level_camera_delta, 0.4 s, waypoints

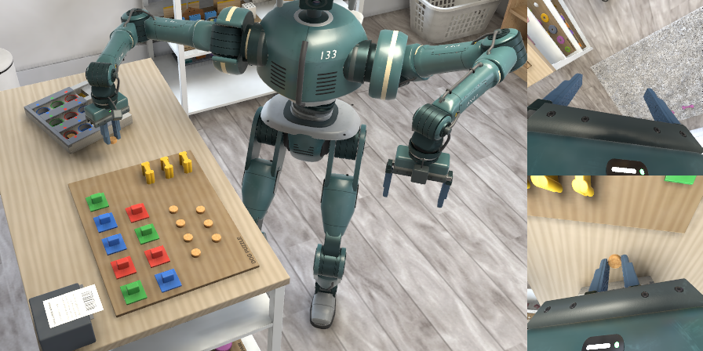R -399 1153 1411, 0 100 0, -71 0 -70, 23. L 358 1006 1041, 0 100 0, 97 0 -26, 110. Base. Camera 2092, 1 67 74, 100 -2 0

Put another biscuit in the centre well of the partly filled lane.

R430501576501500501497 L500500500 B500500500
